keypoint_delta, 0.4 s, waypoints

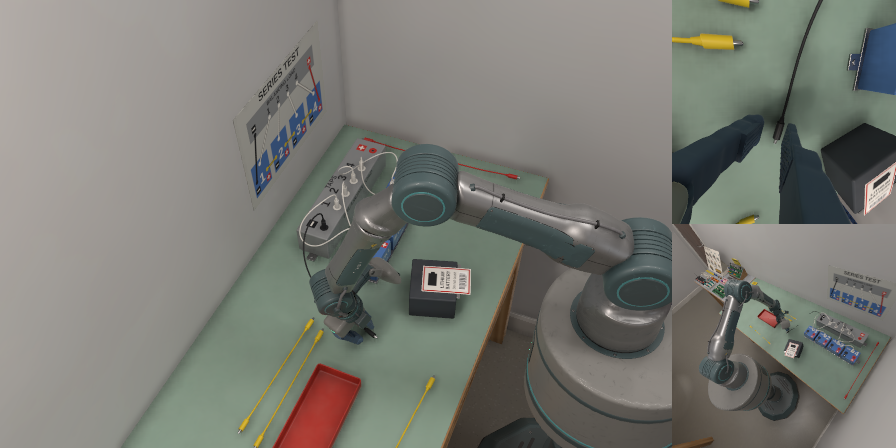R -27 1407 922, 26 93 27, 66 -37 66, 26. Camera 1447, -5 75 66, 100 7 0

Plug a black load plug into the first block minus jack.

R500503503501500500500500500
